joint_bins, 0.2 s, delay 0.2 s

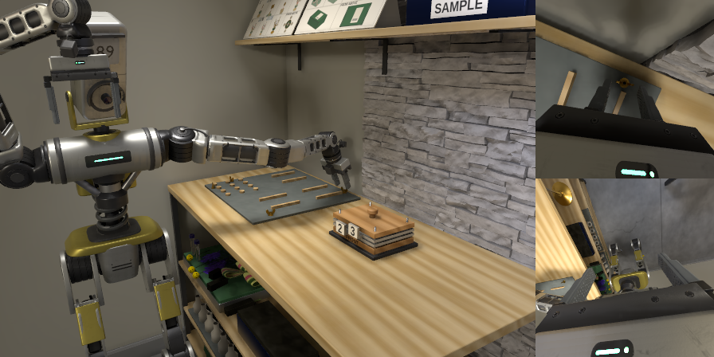R joints 157 13 -115 74 -27 105 -125, 337 -52 452, 0 0 -100, 0 -100 0, 110. L joints 64 66 105 47 -70 -66 -16, 27 855 50, -7 40 -91, 99 17 0, 46. Torso joints 406. Base. Camera 1311 -124 571, -85 43 -29, 46 89 -4

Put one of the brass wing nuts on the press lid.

128 128 128 128 128 128 128 255 124 130 134 122 126 131 131 106 128 128 128 128
